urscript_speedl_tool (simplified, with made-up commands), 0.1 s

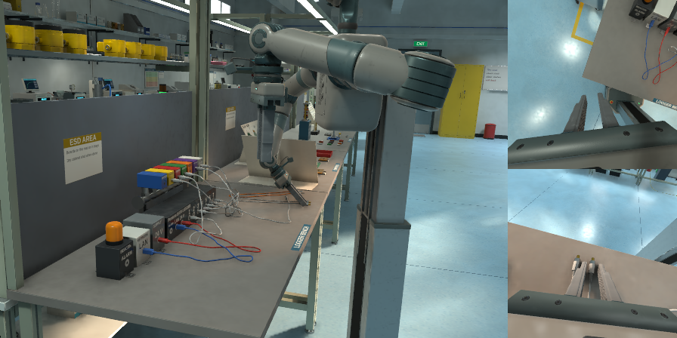R 255 588 2071, 68 73 -9, -13 0 -99, 27. L 31 185 1037, 0 100 0, -22 0 97, 27. Base. Camera 1405, 1 21 98, 100 -4 0

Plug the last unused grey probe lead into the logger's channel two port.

right: speedl(in_tool([0.002, 0.002, 0.005, 0.00, 0.00, 0.00]), a=5)
right: rq_move(254)
left: speedl(in_tool([0.000, 0.000, 0.000, 0.00, 0.00, 0.00]), a=5)
left: rq_move(202)
set_base([0.000, 0.000, 0.00])
